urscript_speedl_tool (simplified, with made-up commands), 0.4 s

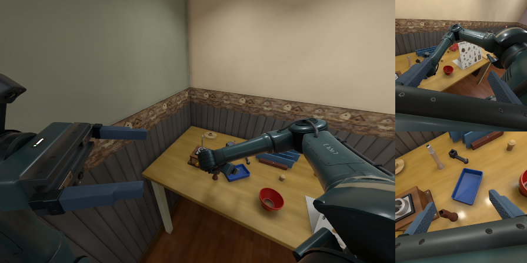R 135 470 440, 49 68 55, 74 1 -68, 103. L -94 144 154, 94 22 27, 27 2 -96, 110. Base. Camera 613, 0 54 84, 100 0 0

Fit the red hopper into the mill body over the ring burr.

right: speedl(in_tool([-0.037, 0.271, 0.061, -0.22, -0.24, 0.24]), a=5)
right: rq_move(0)
left: speedl(in_tool([0.000, 0.000, 0.000, 0.00, 0.00, 0.00]), a=5)
left: rq_move(0)
set_base([0.000, 0.000, 0.000])
